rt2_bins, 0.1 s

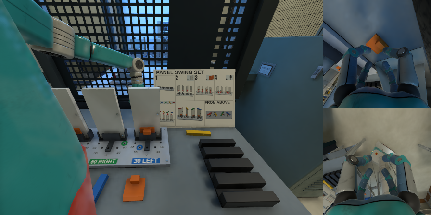R 344 -331 217, 0 0 -100, -98 21 0, 36, tips 0 -24 123, 25 0 123, 0 25 123, -25 0 123. L 385 532 74, -13 -23 -97, 51 82 -26, 40, tips 0 27 123, 27 0 123, 0 -27 123, -27 0 124. Base. Head 49 31. Camera 135 68 382, 56 64 -52, 75 -66 0

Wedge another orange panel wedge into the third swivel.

0 128 128 128 128 128 128 181 128 128 128 128 128 128 128 128 128 128 128 128 128 128 125 128 128 129 174 128 128 128 128 128 128 128 128 128 128 128 128 128 128 128 128 128
